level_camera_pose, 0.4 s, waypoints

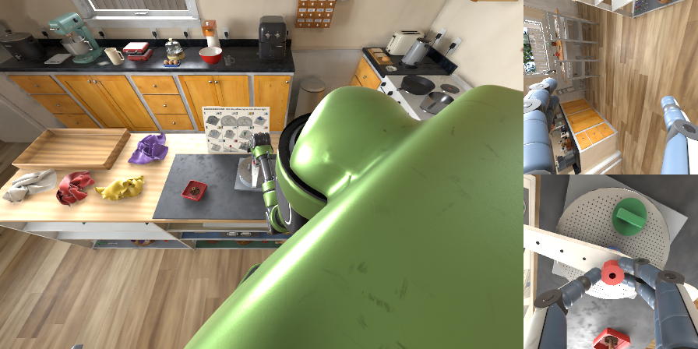R -33 780 620, 0 100 0, 41 0 -91, 21, tips 0 -19 144, 12 18 146, -12 20 147. L -545 656 -179, -82 57 9, 57 82 -6, 126, tips 0 75 145, 12 -74 147, -12 -74 147. Base. Head -54 56. Camera 922, 0 83 56, 100 0 0
R492695405500600500541500409021t500500500i500500500m500500500 L364664205418557509557582494126t500500500i500500500m500500500 B500500500 E500500

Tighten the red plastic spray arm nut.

R491695405500600500580500440029t500495500i500504500m500505500
